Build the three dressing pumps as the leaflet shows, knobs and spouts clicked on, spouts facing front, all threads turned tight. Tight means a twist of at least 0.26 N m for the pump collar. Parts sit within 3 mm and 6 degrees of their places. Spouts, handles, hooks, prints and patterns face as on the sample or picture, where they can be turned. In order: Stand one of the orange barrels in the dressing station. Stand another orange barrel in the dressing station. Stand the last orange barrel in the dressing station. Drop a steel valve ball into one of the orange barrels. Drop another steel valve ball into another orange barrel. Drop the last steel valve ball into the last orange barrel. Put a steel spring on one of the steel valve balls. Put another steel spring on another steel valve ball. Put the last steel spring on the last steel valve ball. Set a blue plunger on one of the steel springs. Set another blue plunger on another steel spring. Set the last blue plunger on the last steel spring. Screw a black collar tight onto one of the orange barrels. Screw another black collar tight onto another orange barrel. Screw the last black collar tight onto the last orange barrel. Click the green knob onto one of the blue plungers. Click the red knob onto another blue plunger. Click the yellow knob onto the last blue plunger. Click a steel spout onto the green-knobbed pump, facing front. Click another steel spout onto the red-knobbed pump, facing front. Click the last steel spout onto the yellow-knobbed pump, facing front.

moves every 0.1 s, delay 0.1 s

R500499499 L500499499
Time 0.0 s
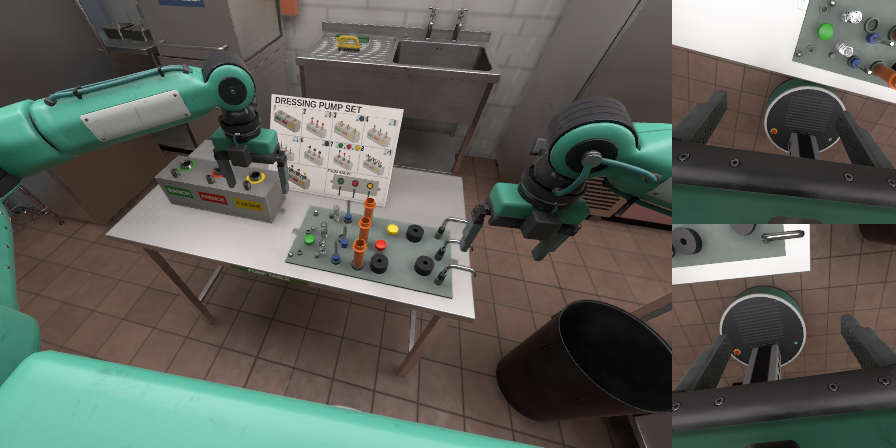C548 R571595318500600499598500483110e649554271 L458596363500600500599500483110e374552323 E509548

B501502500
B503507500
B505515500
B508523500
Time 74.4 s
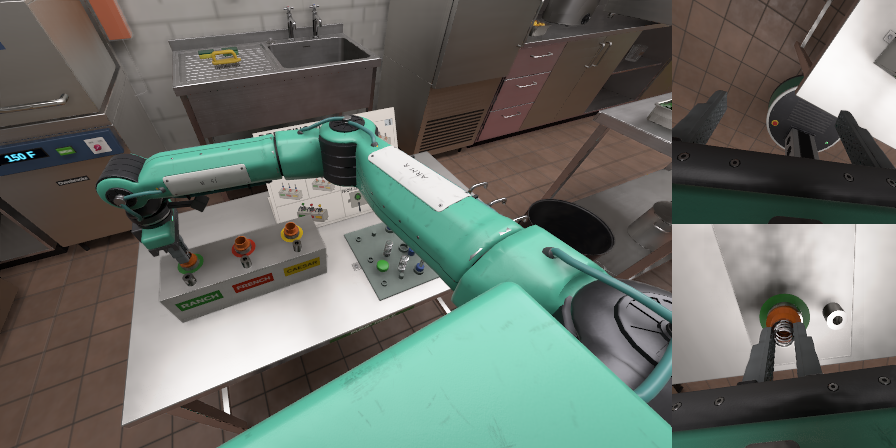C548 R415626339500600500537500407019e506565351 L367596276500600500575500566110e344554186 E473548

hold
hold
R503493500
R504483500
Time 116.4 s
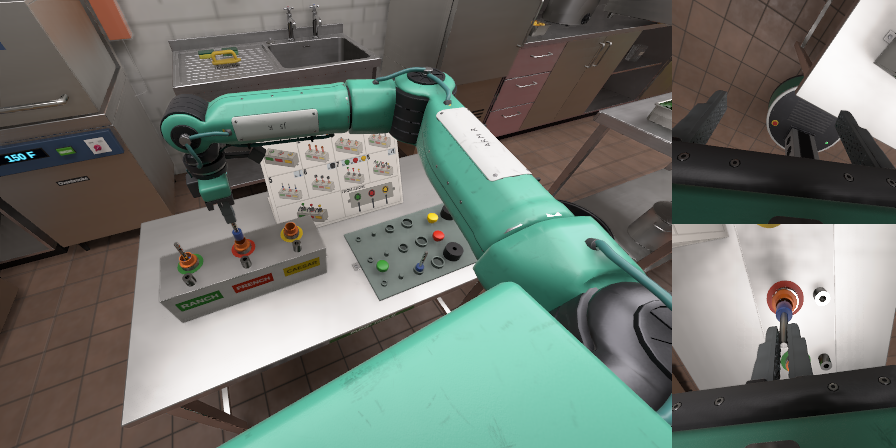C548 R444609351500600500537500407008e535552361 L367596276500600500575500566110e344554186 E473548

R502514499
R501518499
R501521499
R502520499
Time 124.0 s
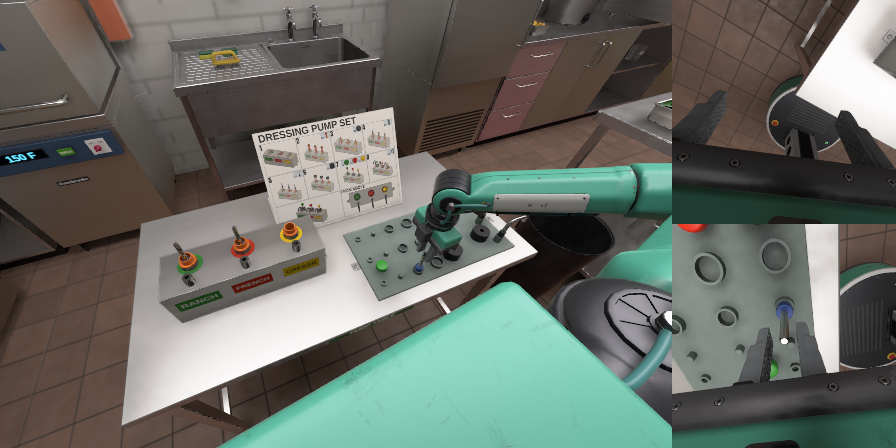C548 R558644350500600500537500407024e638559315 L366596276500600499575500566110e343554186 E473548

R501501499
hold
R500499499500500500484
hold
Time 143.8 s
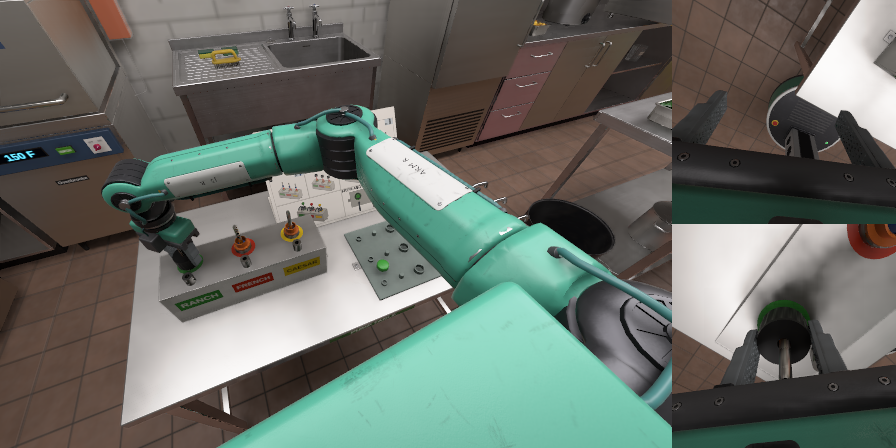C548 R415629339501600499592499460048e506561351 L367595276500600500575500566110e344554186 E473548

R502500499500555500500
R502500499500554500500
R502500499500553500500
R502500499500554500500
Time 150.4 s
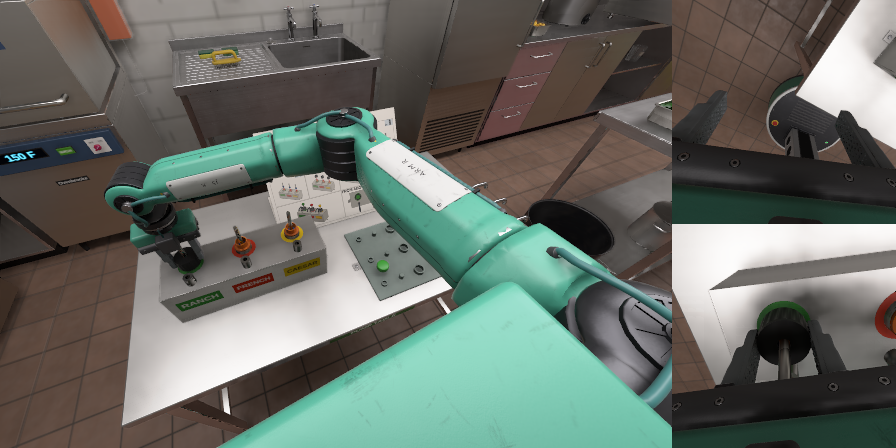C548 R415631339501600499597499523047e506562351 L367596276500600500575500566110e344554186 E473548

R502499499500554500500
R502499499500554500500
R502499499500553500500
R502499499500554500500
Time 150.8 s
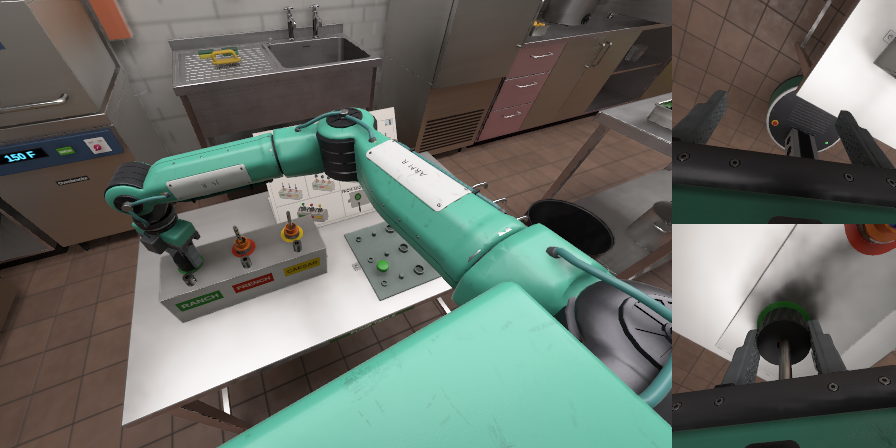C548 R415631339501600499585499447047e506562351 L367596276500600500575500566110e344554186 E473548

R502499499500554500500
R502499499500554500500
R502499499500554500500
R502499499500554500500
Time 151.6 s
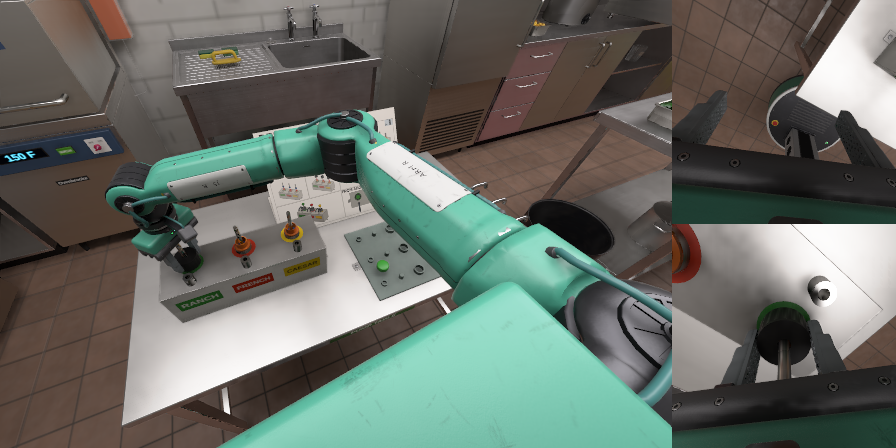C548 R415631339501600499447499416047e506563351 L367596276500600500575500566110e344554186 E473548

R502499499500554500500
R502499499500554500500e498498499
R502499499500555500500
R502499499500554500500
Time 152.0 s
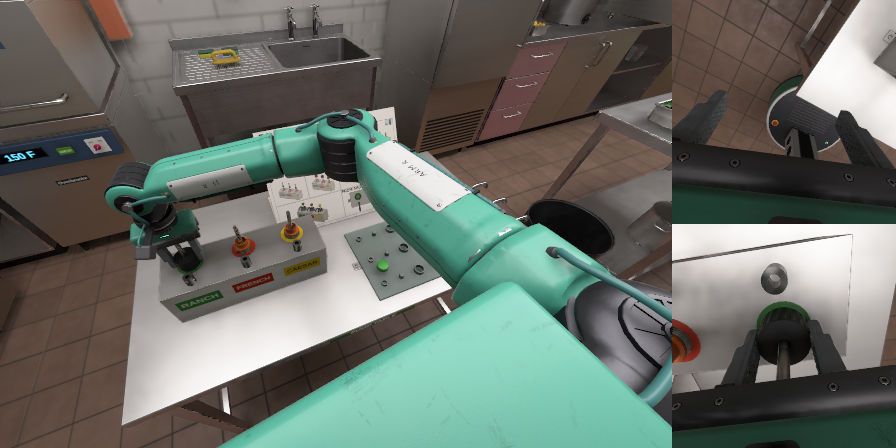C548 R415630339501600499405500469047e506562351 L367596276500600499575500566110e344553186 E473548

R502499499500551500500
R502499499500534500500
R502499499500518500500
R502499499500509500500
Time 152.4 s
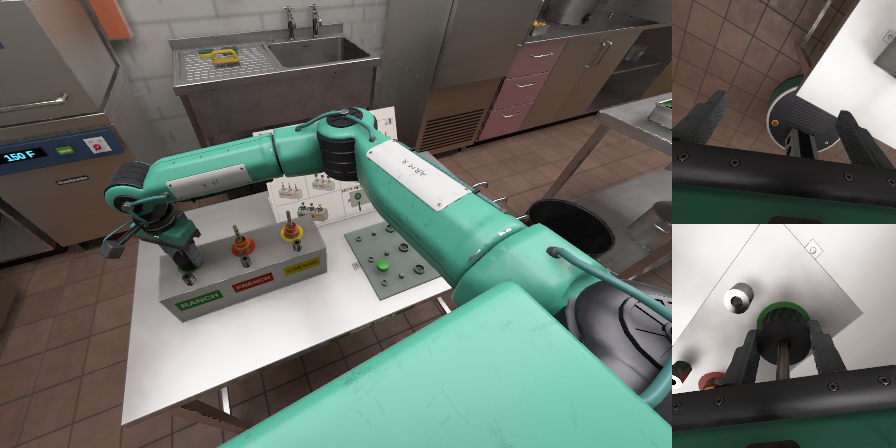C548 R415630339501600499405501531047e506562351 L367595276500600500575500566110e344554186 E473548

R502499499500507500500
R502499499500507500500
R502499499500507500500
R502499499500507500500
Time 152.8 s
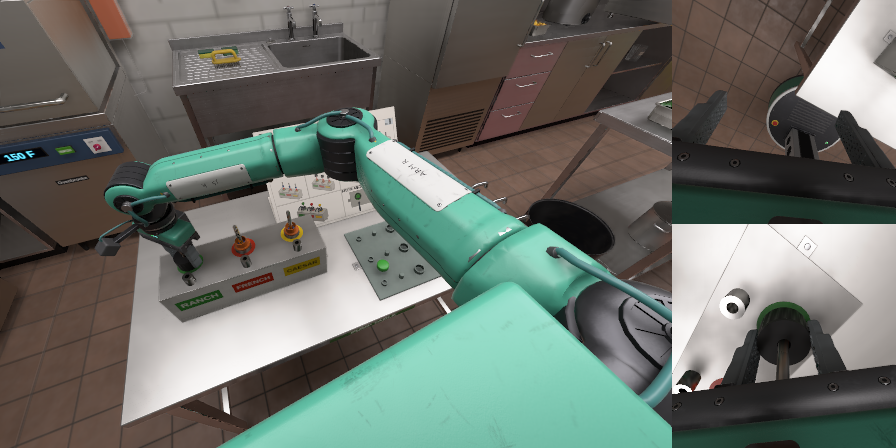C548 R415630339501600499409501541047e506562351 L367595276500600500575500566110e344554186 E473548

R502499499500507500500
R502499499500506500500
R502499499500506500500
R502499499500507500500
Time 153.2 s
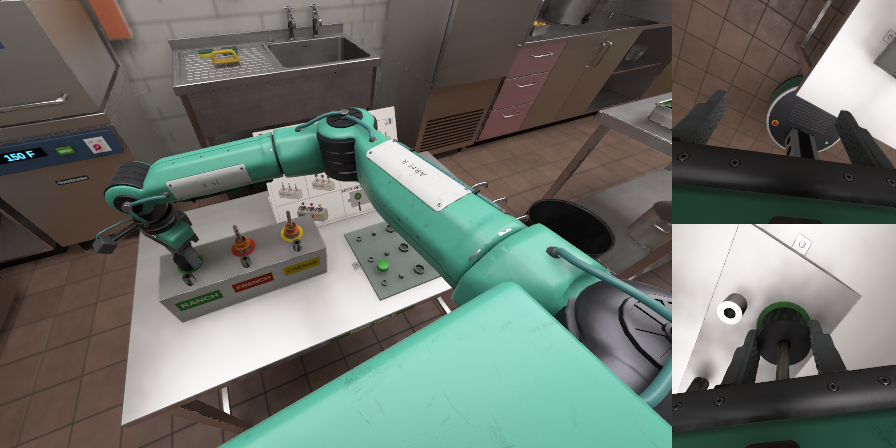C548 R415631339501600499413501550047e506562351 L367595276500600500575500566110e344554186 E473548

R502499499500507500500
R502499499500507500500
R502499499500507500500
R502499499500506500500
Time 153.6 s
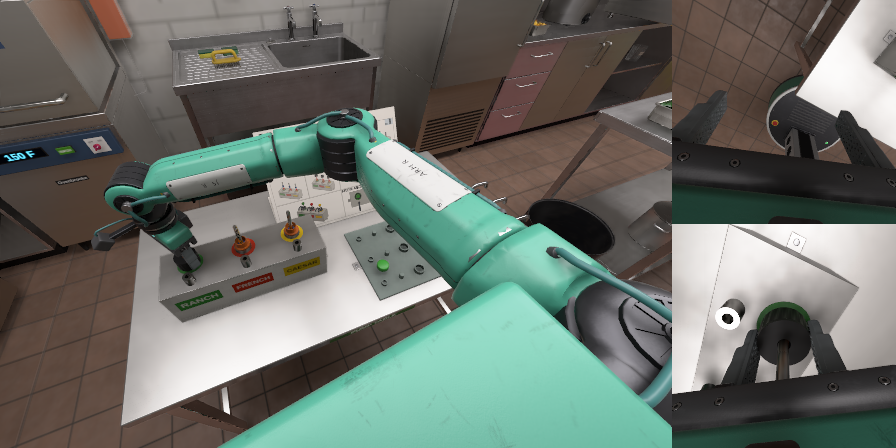C548 R415631339501600499419501558047e506562351 L367595276500600500575500566110e344554186 E473548

R502499499500506500500
R502499499500507500500
R502499499500507500500
R502499499500500500500
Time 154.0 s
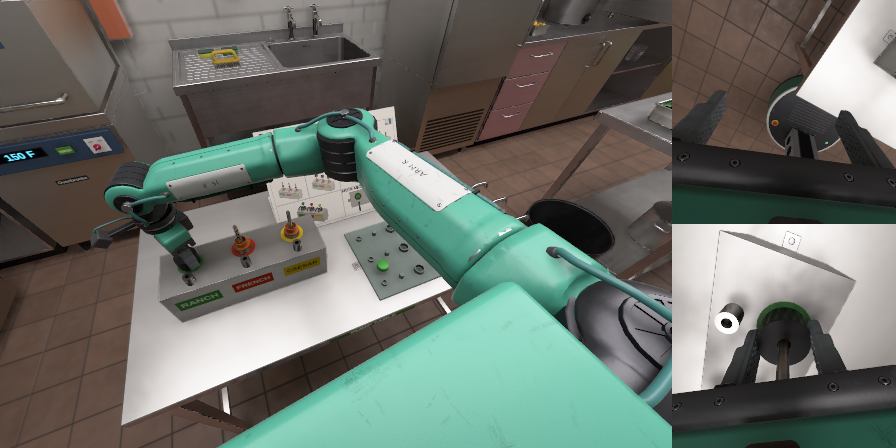C548 R415631339501600499423501564047e506562351 L367595276500600500575500566110e344554186 E473548

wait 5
R502499499500502500500
R502499499500503500500
R502499499500504500500
hold
hold
R502499499500500500500
hold
hold
hold
R502499499500500500511
hold
hold
hold
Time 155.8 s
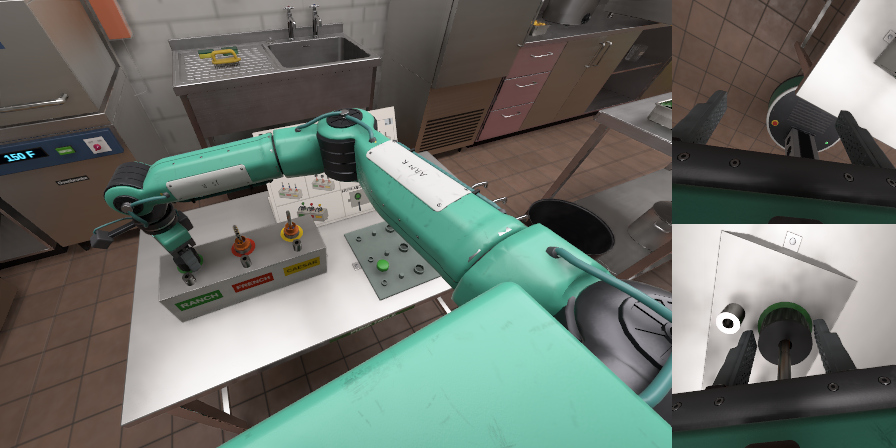C548 R415630339501600499423501564058e506562351 L367595276500600500575500566110e344554186 E473548

R501498500
R501490500500503500500
R502478500
R508464501500498500500
R516454502500491500500
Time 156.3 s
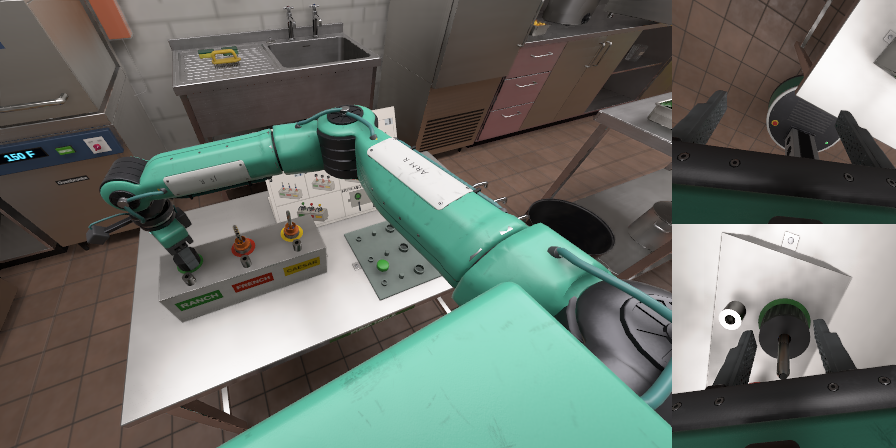C548 R415627339501600499425501566058e506560351 L367595276500600499575500566110e344554186 E473548

R529457506500486500500
R542467509500483500500
R551482511500482500500
R555493512500482500503
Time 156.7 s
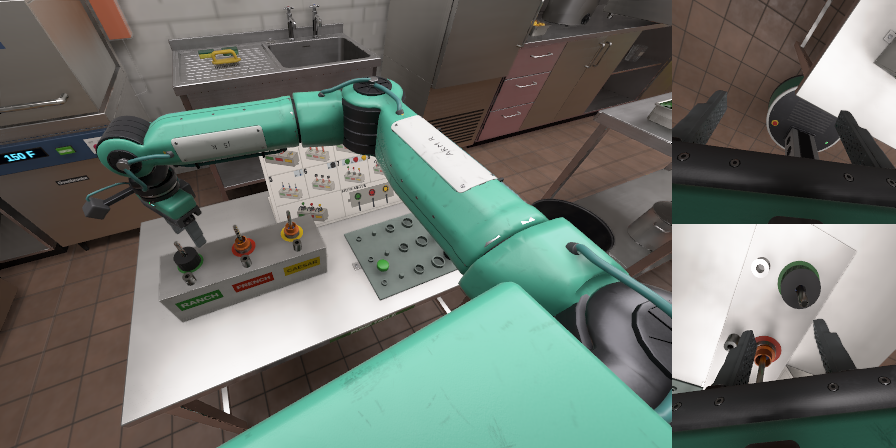C548 R429609342500600500412501548058e523550358 L367595276500600500575500566110e344554186 E473548

R557500511500481499500
R557501511500481499500
R557503512500482499500
R557504512499482500500
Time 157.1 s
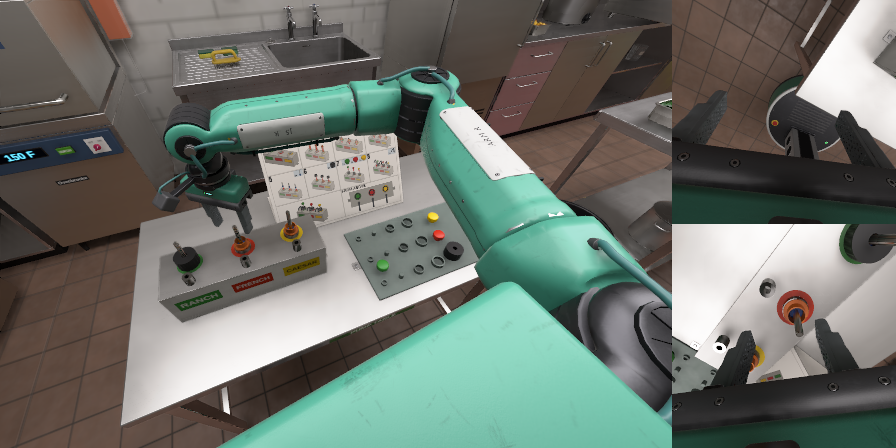C548 R452608347500600500403500523061e546550362 L367595276500600500575500566110e344554186 E473548

R557506512499482500500
R557507512500482499500
R557508512500481499500
R555509511500481500500e554504491
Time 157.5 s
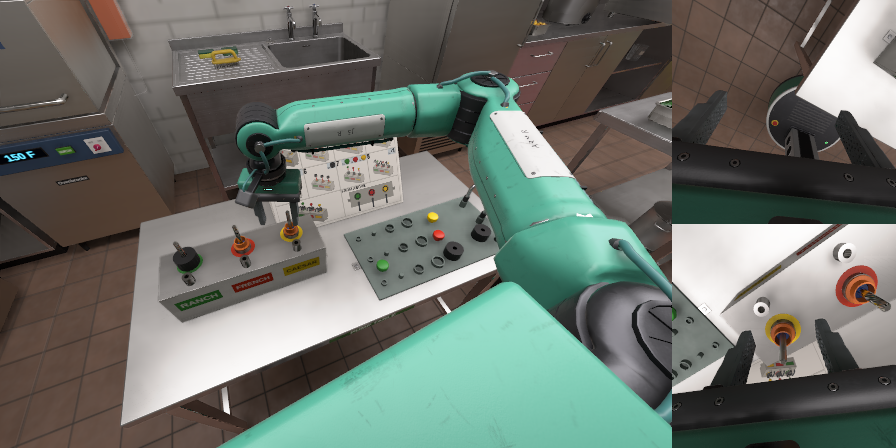C548 R476611352501600500400501496061e570553361 L367595276500600500575500566110e344554186 E473548

R556510512500482500500 Le499501501
R556510511500482500500e552505484
R556510511500482499500e551504480
R555507512500482500500e551500477
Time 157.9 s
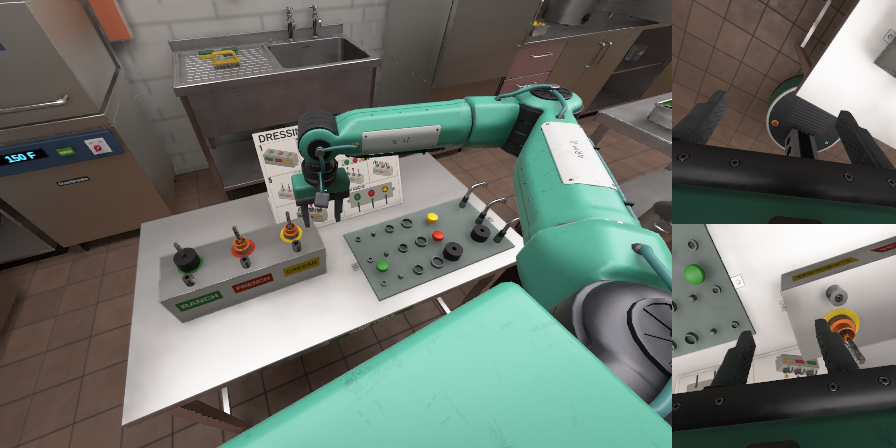C548 R499617356500600500405500469061e594556354 L367596276500600500575500566110e344554186 E473548

R556510512500482500500
R556509512500482500500
R556510511500482499500
R555509512501481499500
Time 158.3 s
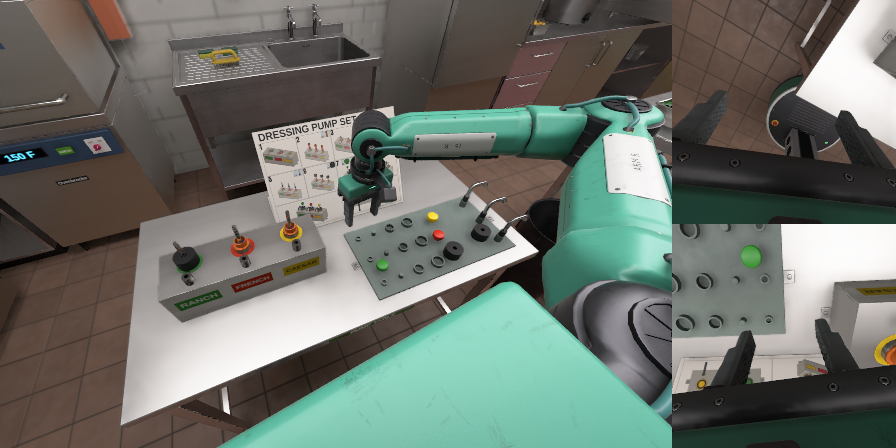C548 R522620361500600500416500445061e615557341 L367595276500600500575500566110e343554186 E473548

R555509512501481499500
R555509511500482500503
R555509511500482500500
R554509511500482500500
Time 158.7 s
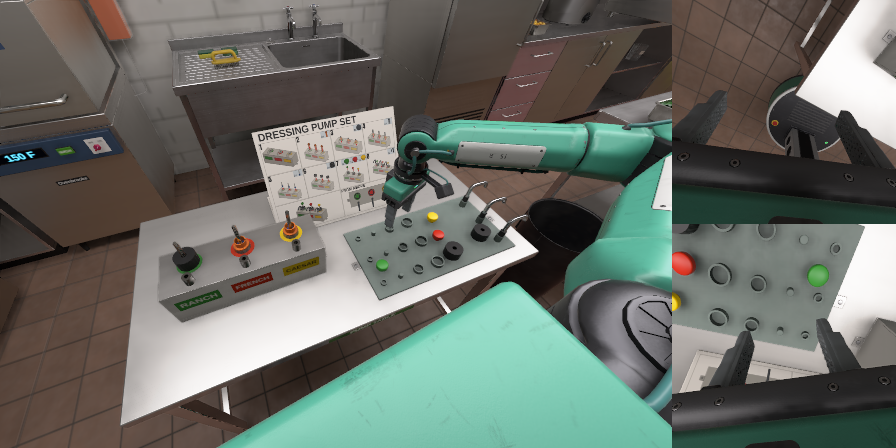C548 R546624366500600500434500425064e631558326 L367595276500600500575500566110e343554186 E473548

R555509512500482499500
R555509512501482499500
R555510511501481499500
R555509511500481500500
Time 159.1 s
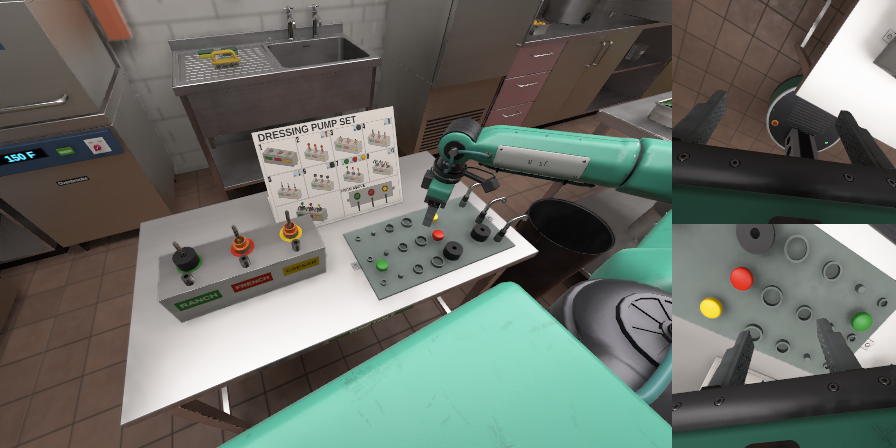C548 R566628371500600500453500412064e638558315 L366595276500600500575500566110e343554186 E473548

R554509511500482500500
R554509511500482499500
R554509511500481499500e509501481 Le499500501
R555510511500481500500e507501485
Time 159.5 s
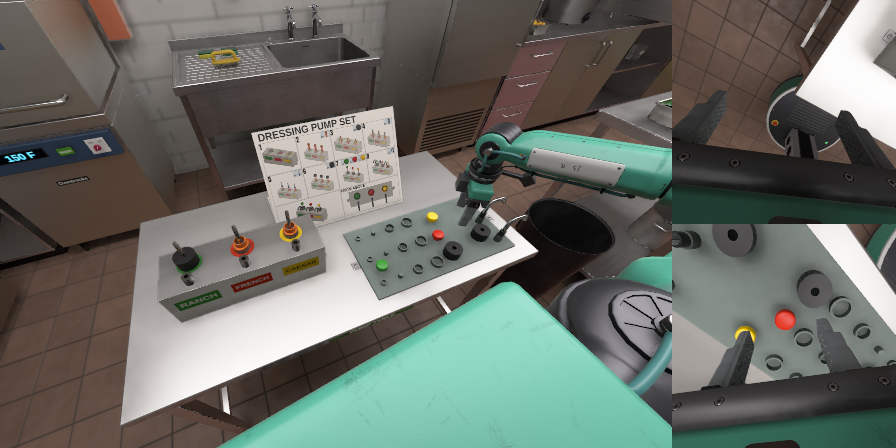C548 R592632376500600500482500402064e645557302 L366595276500600499575500566110e343554187 E473548

R549517510501482500500e504500491
R540527508501482499500e501499500
R524530504500484499500e498501506
R510527501500488499500e497501509
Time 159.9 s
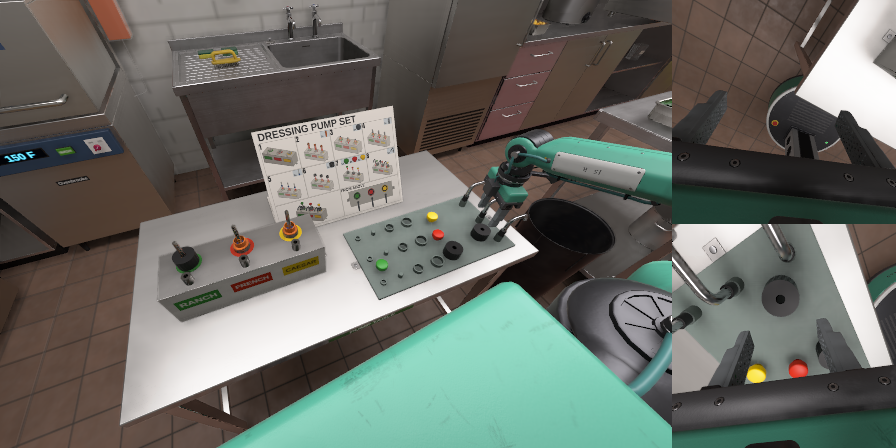C548 R611641380500600500508500400064e645556301 L366595276500600500575500566110e343554187 E473548

R502517499501493500500e498501507
Re499500503
hold
hold
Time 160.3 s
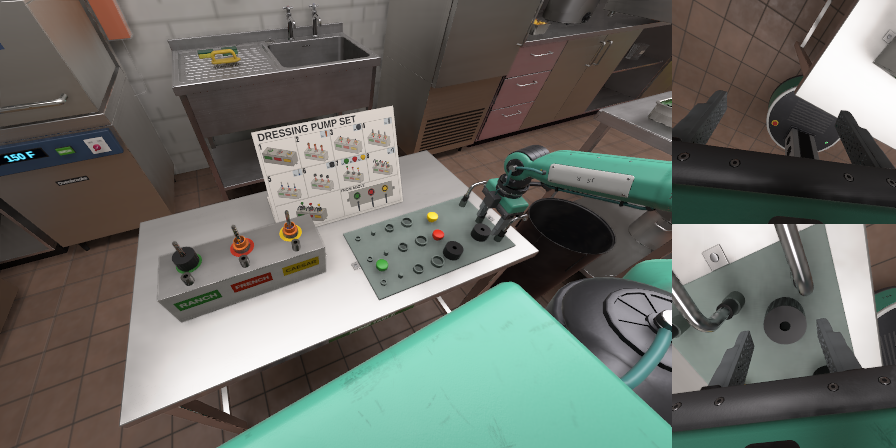C548 R612648380500600500517500401064e645556301 L366595276500600499575500566110e343554186 E473548

hold
hold
R499499499
R498499499
R498499499
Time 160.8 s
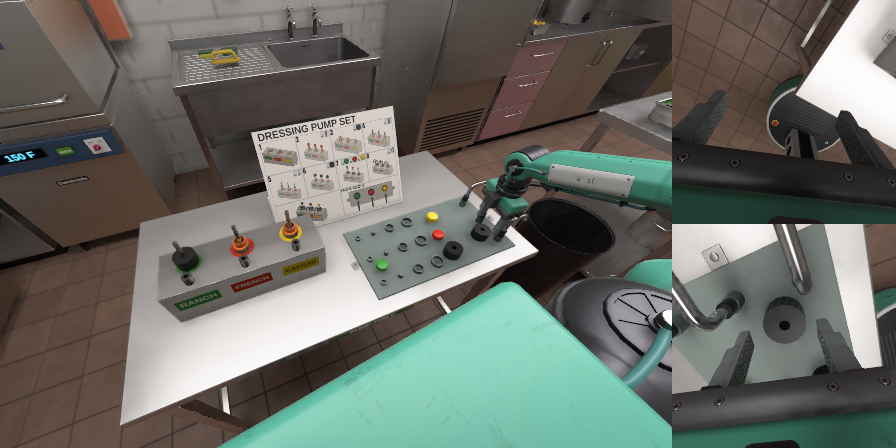C548 R612648380500600500517500401064e645556302 L366595276500600499575500566110e343554186 E473548

hold
hold
R500507499
R499515499
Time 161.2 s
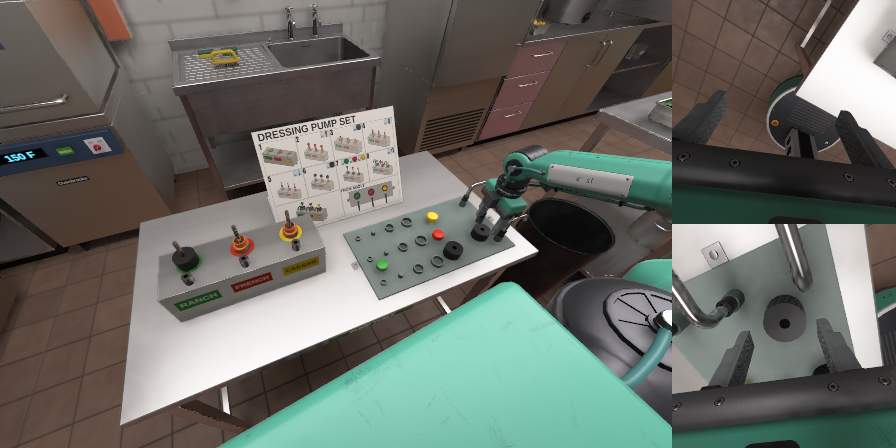C548 R612649380500600500517500401064e645557302 L366595276500600499575500566110e343554187 E473548

R499519499
R500517499
R500514499
R500510498
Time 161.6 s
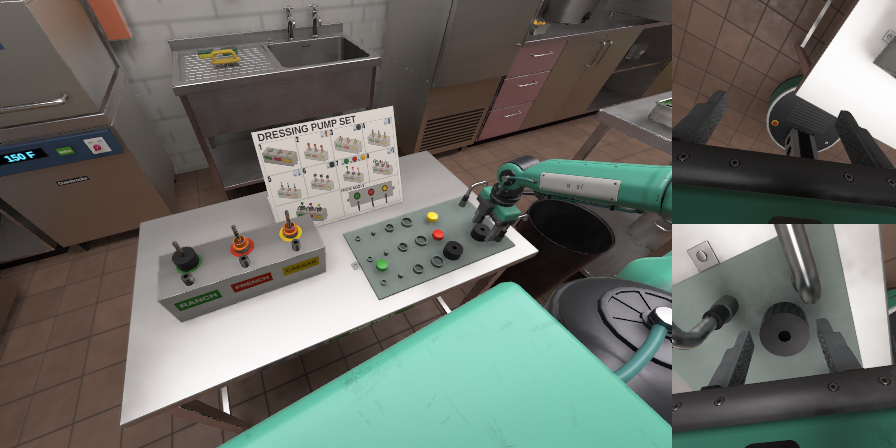C548 R612656380500600500517500401064e643557305 L366595276500600499575500566110e343554186 E473548

R500505498
hold
hold
R500499500499500499475
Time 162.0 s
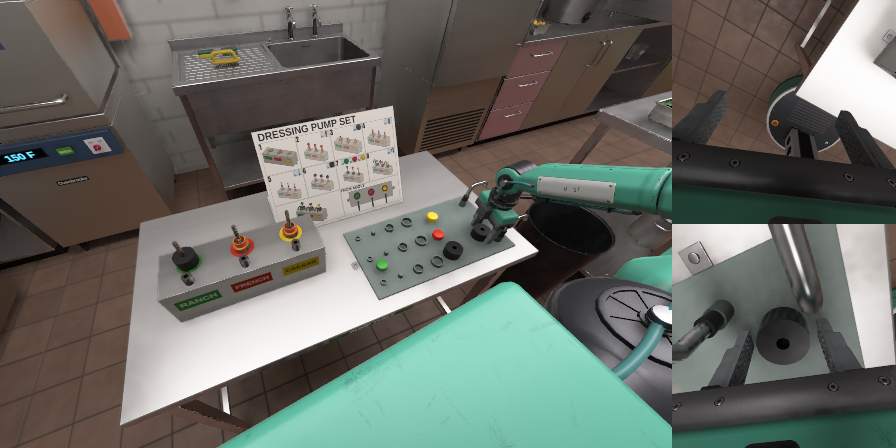C548 R612658380500600500517500401064e643557306 L366595276500600499575500566110e343554186 E473548

hold
R499499499500500500500
hold
hold
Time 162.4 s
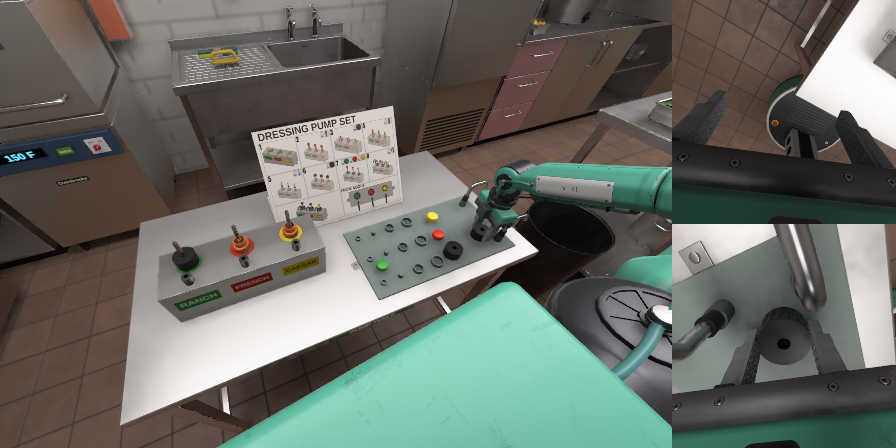C548 R611658380500600500517499401048e643557306 L366595276500600499575500566110e343554186 E473548

hold
hold
R500488499
R500474500
R500459499
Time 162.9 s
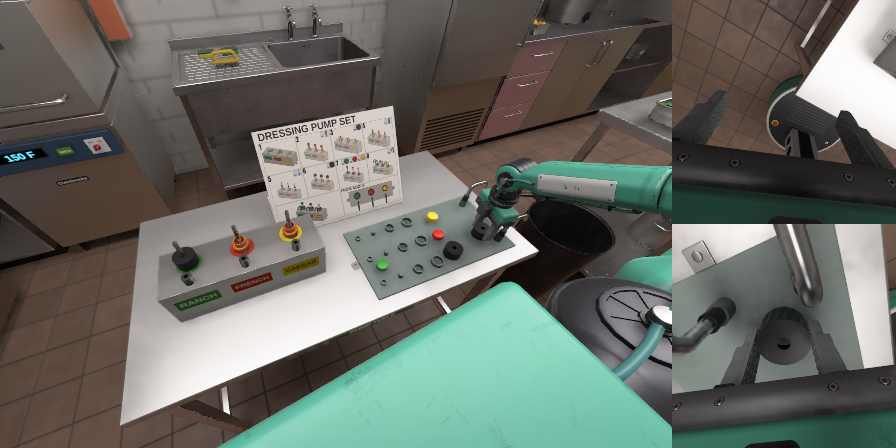C548 R611653380500600500517500401048e644557304 L366595276500600499575500566110e343554186 E473548

R497451498500499500500e507500484 Le499500501
R481455496500493500500
R465466494500486500500
R453476491500481500500
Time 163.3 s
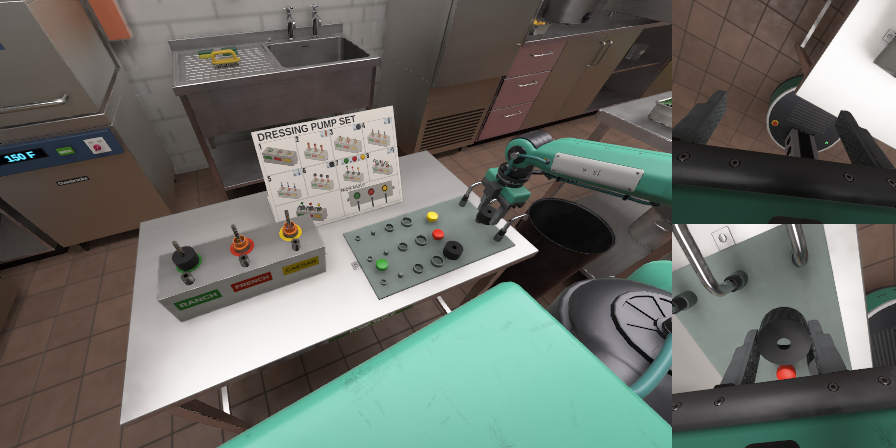C548 R604635379500600500527500404048e645556301 L366594276500600500575500566110e343553187 E473548

R447482490500479500500
R445485490499477500500
R445486490499477500500
R446486489500477501500
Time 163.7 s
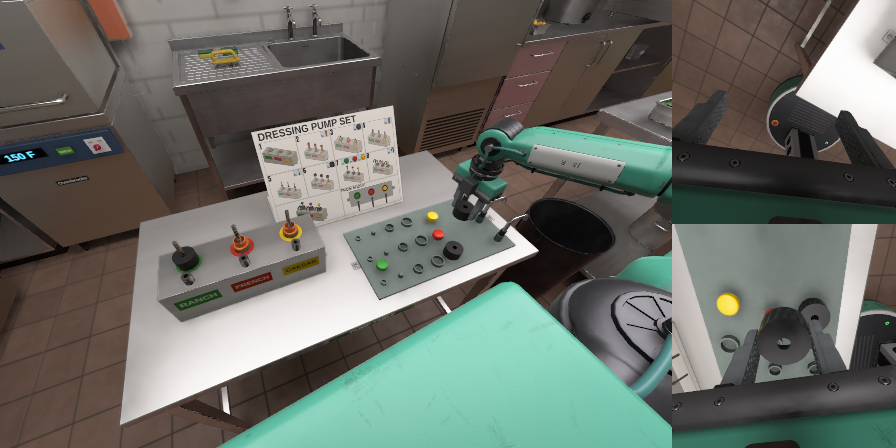C548 R581629376501600500556499417048e642557308 L366595276500600499575500566110e343553187 E473548

R446486489500478501500
R446486489500478500500e481499532
R445486490500477500500e477496534 Le501497501
R446486490500477500500e475497536
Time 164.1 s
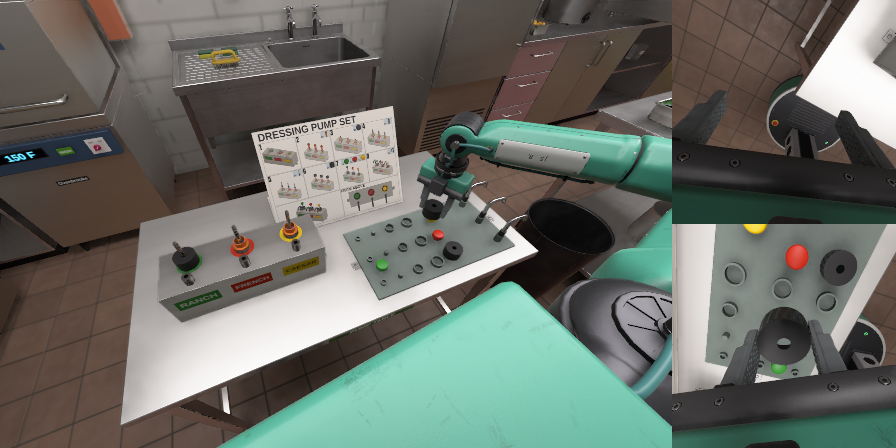C548 R558624372500600500580500441048e634558321 L366596276500600499575500566110e343554186 E473548

R447486490500478500500e472499536
R446485489500478501500e470498535
R447485489500478501500e465496534
R447486490500477500500e462496535
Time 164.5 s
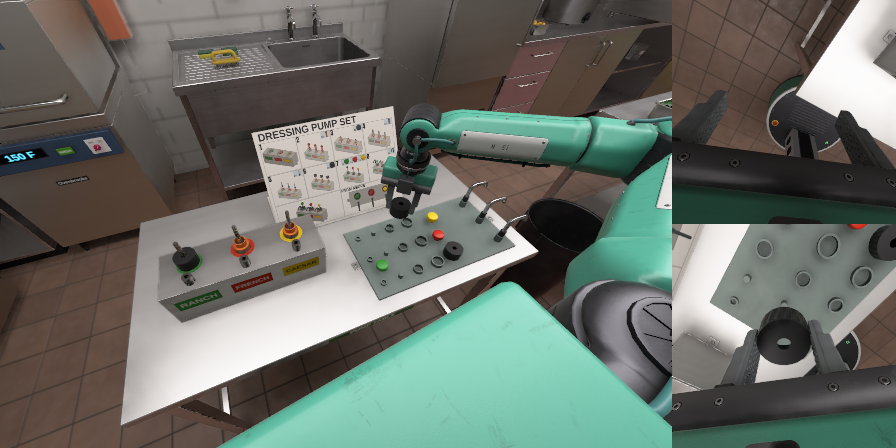C548 R536618368500600500595500470048e622556335 L367595276500600499575500566110e343554186 E473548

R447486490500477500500e458495534
R446486489500478500500e456492532
R446486489500478500500
R447486490500478500500
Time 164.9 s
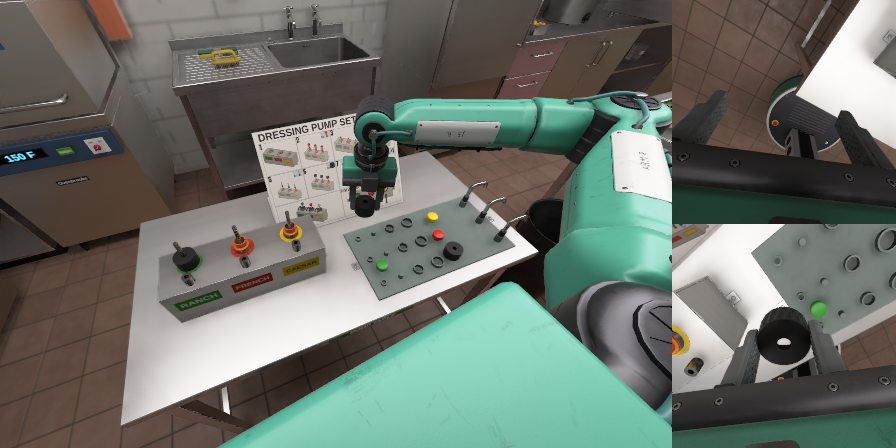C548 R516613365501600500600499499048e608554346 L367595276500600499575500566110e343554186 E473548

R447486490500477501500
R447486490500477501500
R447486489500478500500
R446485489500478500500e444490515
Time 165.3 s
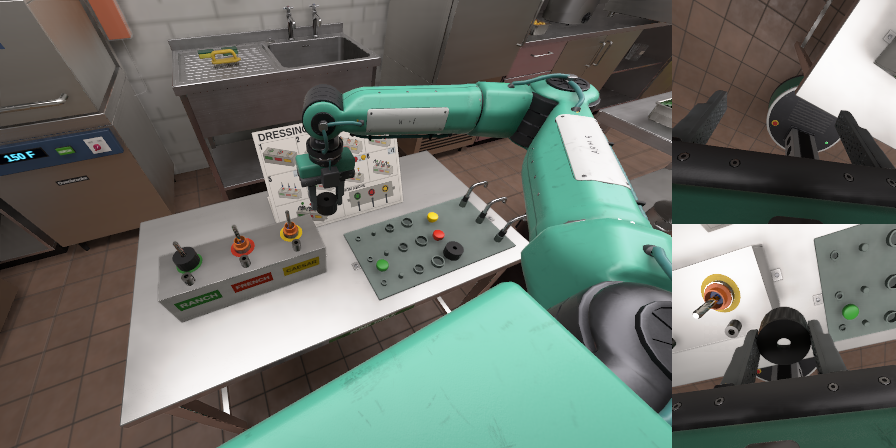C548 R490607360501600499593500536048e582551358 L367595276500600499575500566110e343554186 E473548

R447485490501477501500
R448486490501477501500
R448487490500478500500
R447486490500478500500
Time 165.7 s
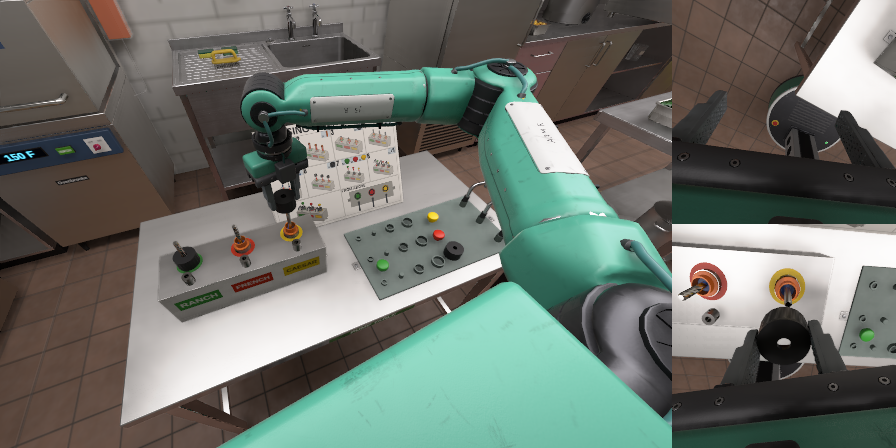C548 R470602357500600500579500561048e565548362 L367595276500600499575500566110e344554186 E473548

R447486490500477501500
R448486490501477501500
R453490491501479501500
R467500493501483501500
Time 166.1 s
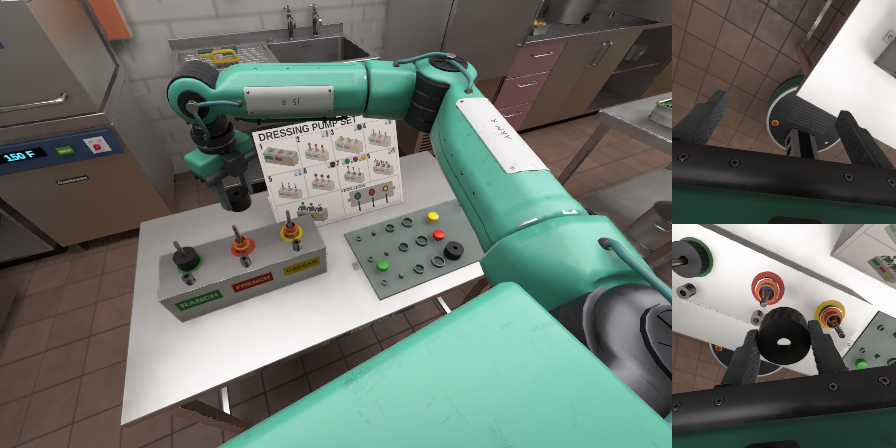C548 R445596353500600500551500586048e537545361 L367595276500600499575500566110e344554186 E473548

R483510496500487500500
R495510499500493500500
hold
R502500499500500501500
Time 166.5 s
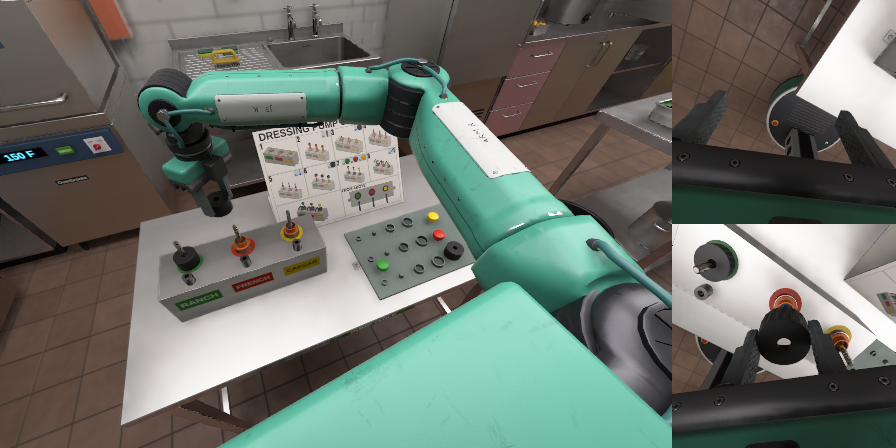C548 R440599352501600500540500592048e532547360 L367595276500600499575500566110e344554186 E473548

hold
R502501499
R506509498e503502501
R510520496499500500500
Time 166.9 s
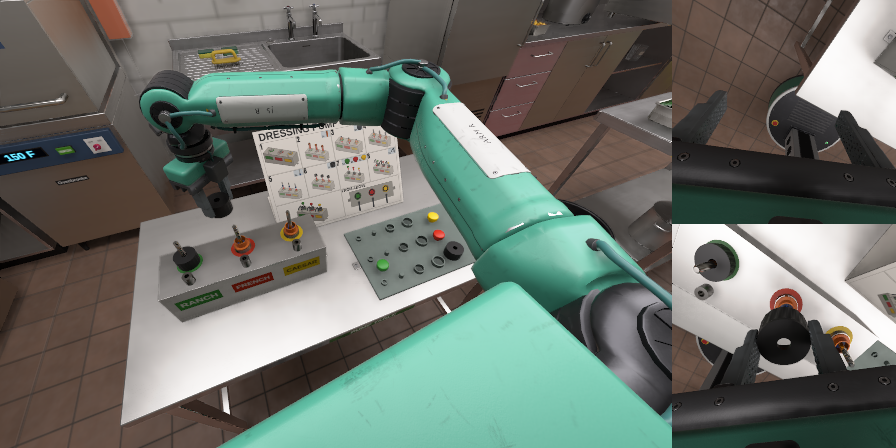C548 R440601352500600500540500591048e533548360 L367595276500600500575500566110e344554186 E473548

R511529496
R510532495
R506529497
R503523498
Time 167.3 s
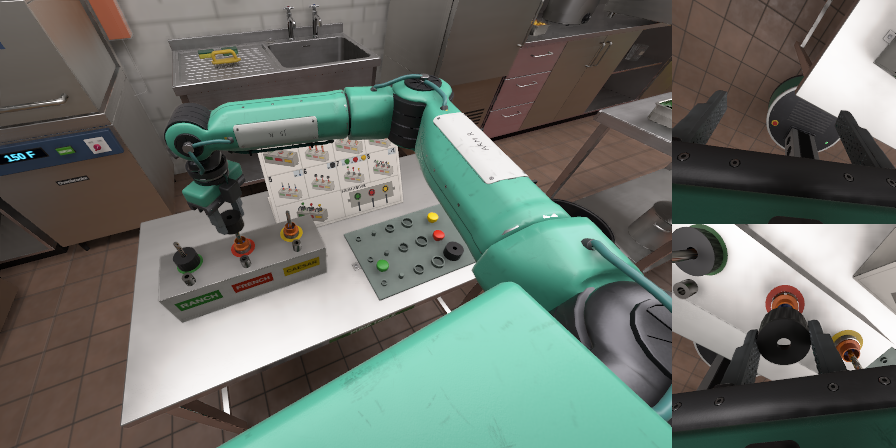C548 R443612350500600499540501592048e535553361 L367595276500600500575500566110e344554186 E473548

R501521499
R501520500
R502521500
R502518500
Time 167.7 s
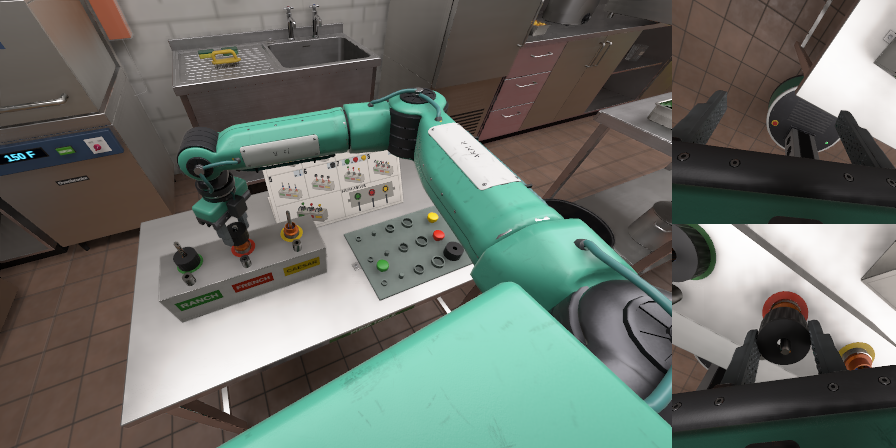C548 R444623350500600499540501591048e535559361 L367595276500600500575500566110e344554186 E473548

R502511499
hold
hold
R501499500
hold
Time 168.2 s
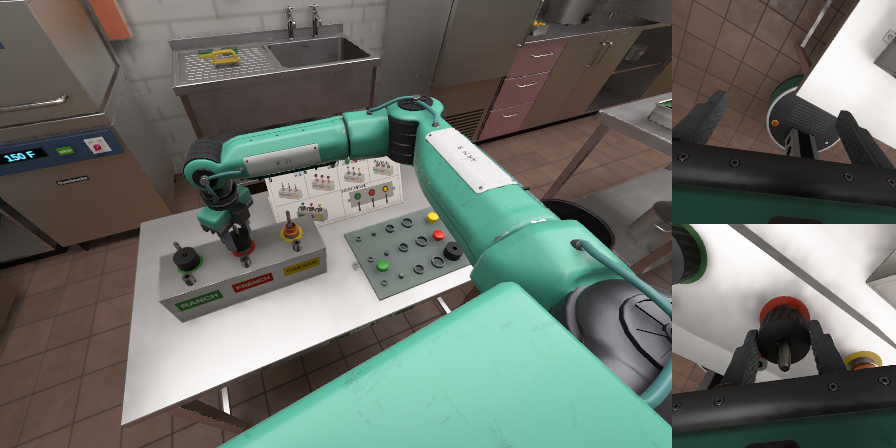C548 R444626350500600499540501591048e535561361 L367595276500600500575500566110e344554186 E473548

R501502500
R501504500
R501505500
R502505500
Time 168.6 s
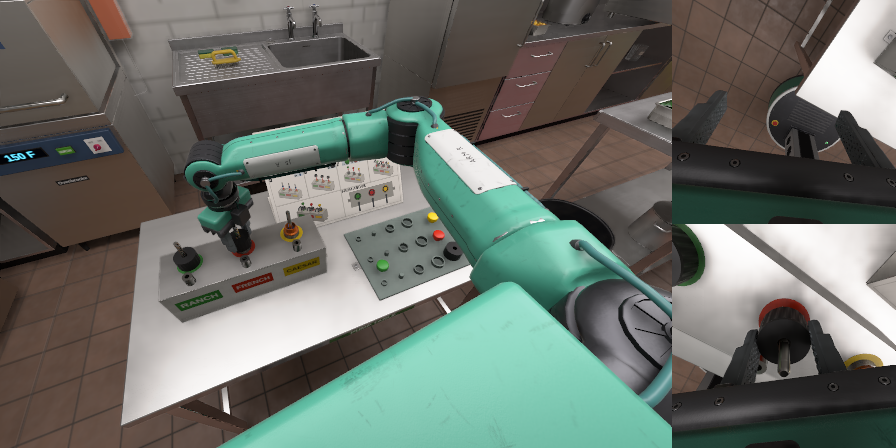C548 R444628351500600499540501591048e535562361 L367595276500600500575500566110e344554186 E473548

hold
hold
R501500500499500500500
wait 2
R501500500499522500500
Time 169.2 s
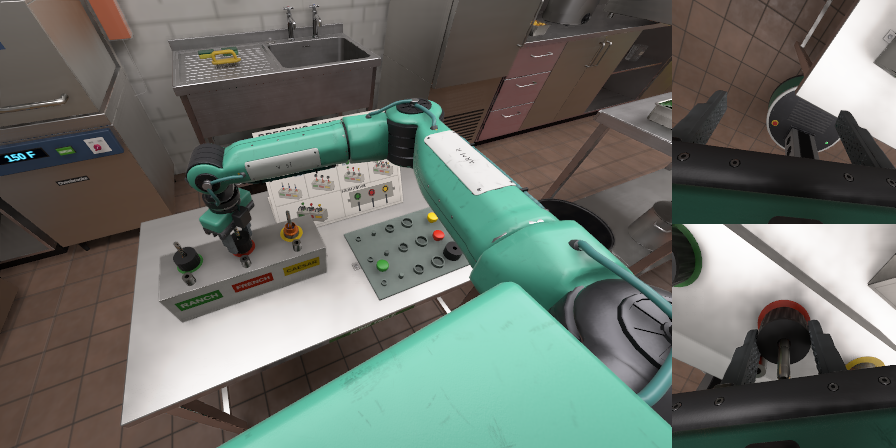C548 R444629351500600499540501591048e535562361 L367595276500600500575500566110e344554186 E473548

R501500499499544500500
R501500499499554500500
R501500499499553500500
R501500499499553500500e499500500
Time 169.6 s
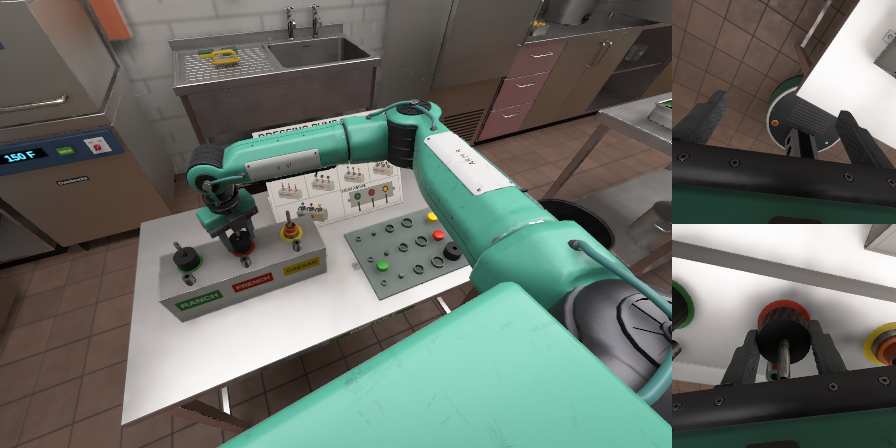C548 R444629351500600499585500552048e535563361 L367595276500600500575500566110e344554186 E473548

R501500499498553500500
R500500499498554500500
R500500499498555500500
R500500499498553501500
